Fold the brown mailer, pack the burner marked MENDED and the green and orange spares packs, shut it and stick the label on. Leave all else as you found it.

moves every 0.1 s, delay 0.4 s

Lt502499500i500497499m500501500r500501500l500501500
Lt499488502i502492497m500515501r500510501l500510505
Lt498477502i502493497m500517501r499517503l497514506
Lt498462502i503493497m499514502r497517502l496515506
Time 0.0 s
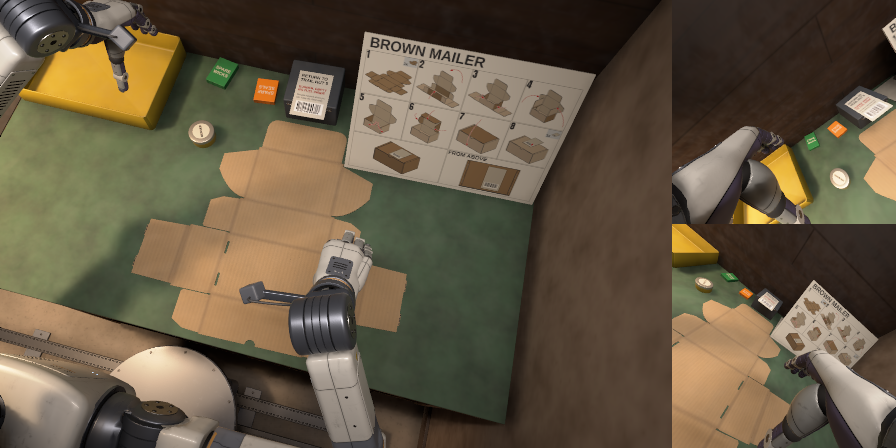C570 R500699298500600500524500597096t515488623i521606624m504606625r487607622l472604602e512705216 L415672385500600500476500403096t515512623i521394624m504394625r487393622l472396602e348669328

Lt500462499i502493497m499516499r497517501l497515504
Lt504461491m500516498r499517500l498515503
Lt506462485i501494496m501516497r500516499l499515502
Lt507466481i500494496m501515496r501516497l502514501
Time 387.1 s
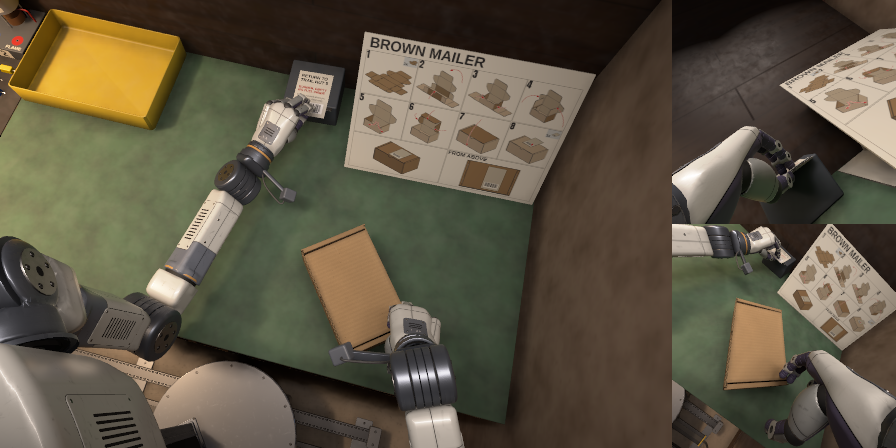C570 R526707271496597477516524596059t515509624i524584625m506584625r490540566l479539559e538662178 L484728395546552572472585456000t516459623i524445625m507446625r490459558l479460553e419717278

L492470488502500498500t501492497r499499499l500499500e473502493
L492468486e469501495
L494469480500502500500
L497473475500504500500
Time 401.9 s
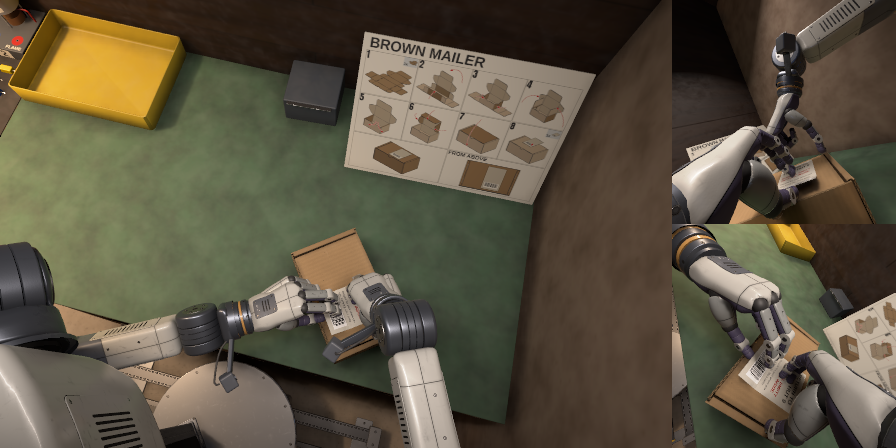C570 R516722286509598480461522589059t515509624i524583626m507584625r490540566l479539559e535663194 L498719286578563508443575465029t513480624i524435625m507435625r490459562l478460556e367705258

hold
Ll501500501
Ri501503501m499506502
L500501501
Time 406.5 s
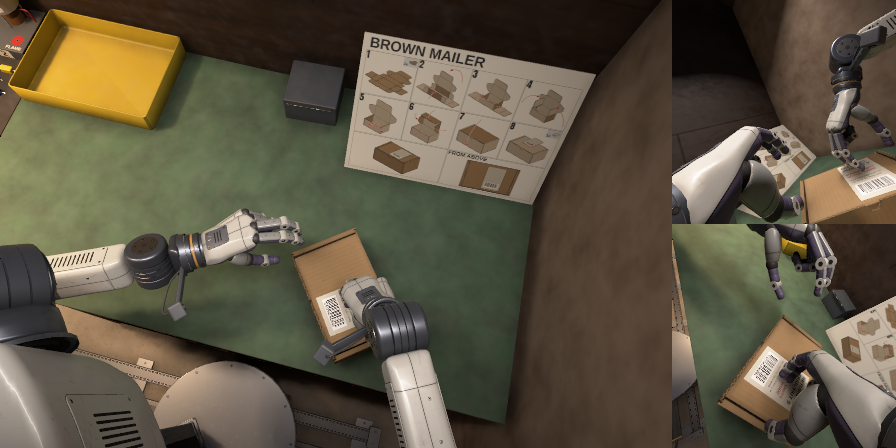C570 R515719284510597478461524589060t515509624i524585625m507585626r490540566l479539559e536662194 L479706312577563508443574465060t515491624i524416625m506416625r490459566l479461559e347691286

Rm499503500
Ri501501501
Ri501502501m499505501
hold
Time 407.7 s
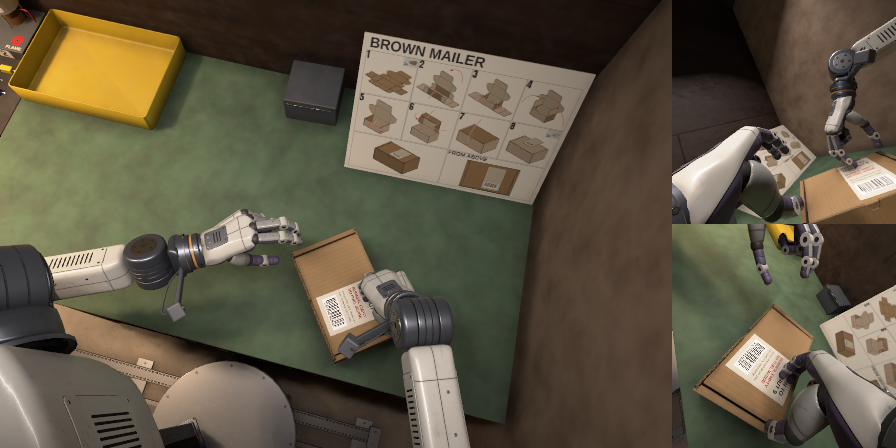C570 R521721287509597479461523589060t515509624i524584625m506585625r490540566l479539559e535662195 L478706312578563508443574465060t515491624i524416625m506416625r490459566l479461559e347691285

R504477458503504501500e505488452
R504477459502504501500e502488453
R502482468502503502500e500490464
R500492484
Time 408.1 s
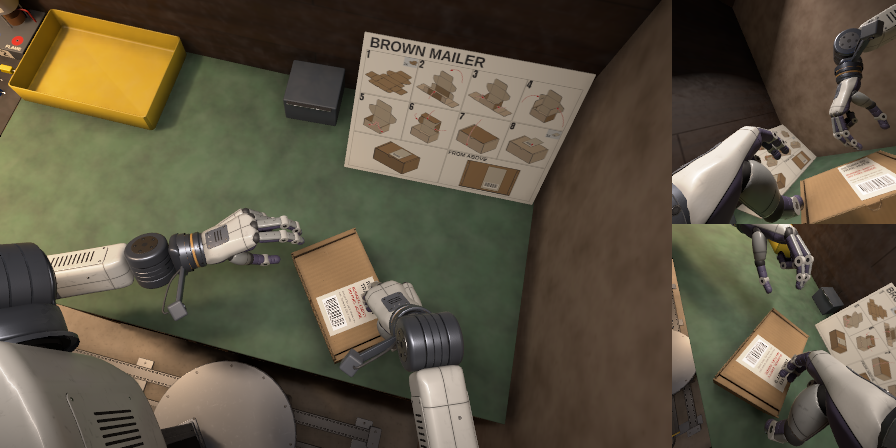C570 R522711278508598480463522590061t515509624i524585625m506586626r490540566l479539559e538658186 L478706312578563508443574465060t515491624i524416625m506416625r490459566l479461559e347691286

hold
R500501502499500500500
hold
hold
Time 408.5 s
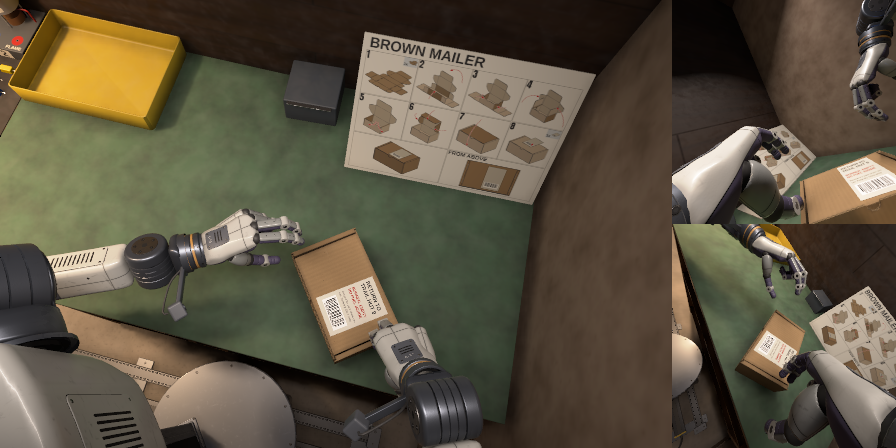C570 R524702262506599484468517593060t515509624i524584625m506584625r490540566l479539559e540654167 L479706312577563508443574465060t515491624i524416625m506416625r490459566l479461559e347691286

hold
R501499499
R501499499
R501499499
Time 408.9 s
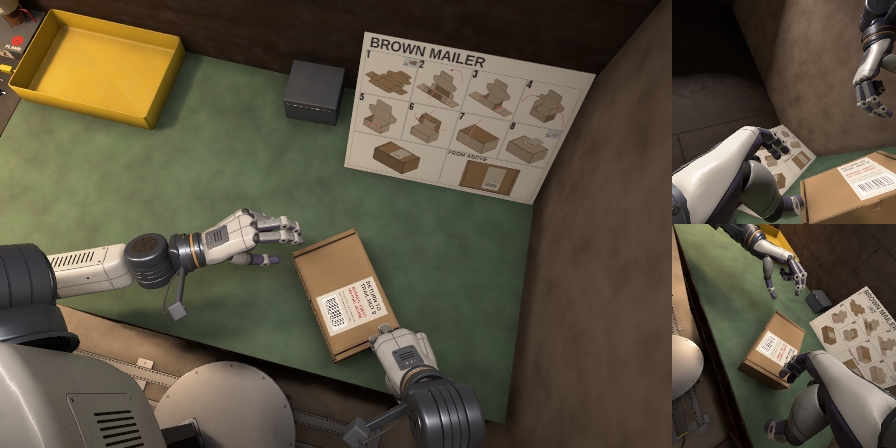C570 R524702261506599484468517593060t515509624i524584625m506584625r490540566l479539559e540654166 L479706312577563508443574464060t515491624i524416625m506416625r490459566l479461559e347692286

hold
hold
hold
hold
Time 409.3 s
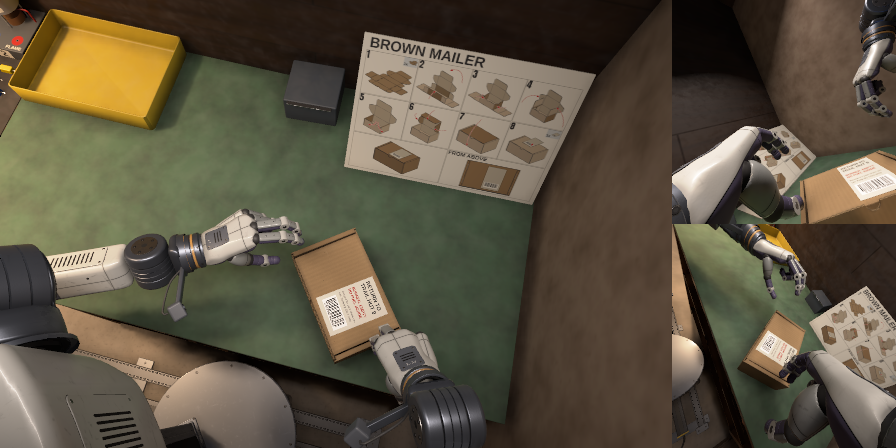C570 R524702261506599484468517593060t515509624i524584625m506584625r490540566l479539559e540653166 L479706312577563508443574465060t515491624i524416625m506416625r490459566l479461559e347692286

hold
hold
hold
hold
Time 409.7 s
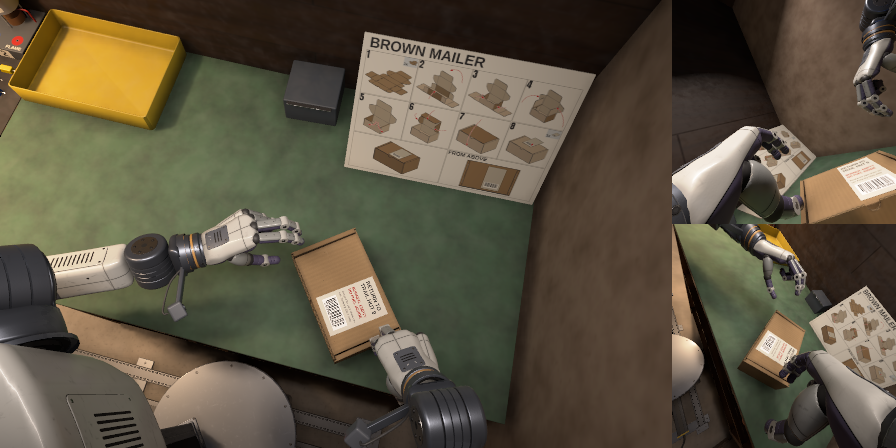C570 R524701260506599484468517593060t515509624i524584625m506584625r490540566l479539559e540653165 L479706312577563508443574465060t515491624i524416625m506416625r490459566l479461559e347692286

hold
hold
hold
hold
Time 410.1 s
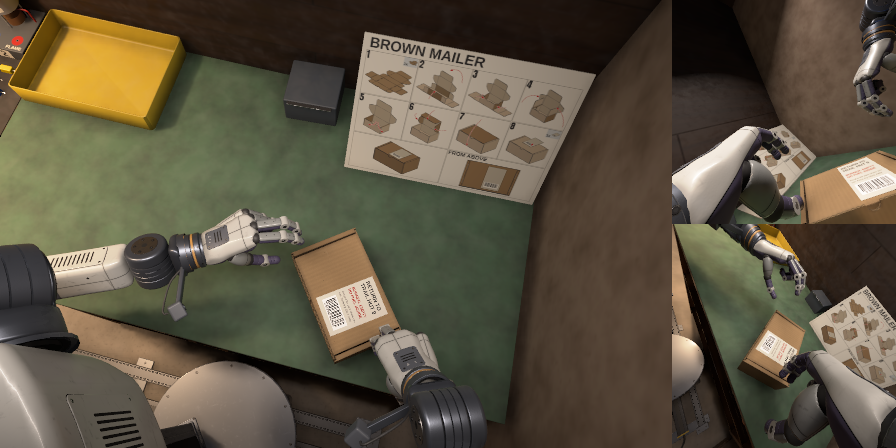C570 R524701260506599484468517593060t515509624i524584625m506584625r490540566l479539559e540653165 L479706312577563508443574465060t515491624i524416625m506416625r490459566l479461559e347692286

done
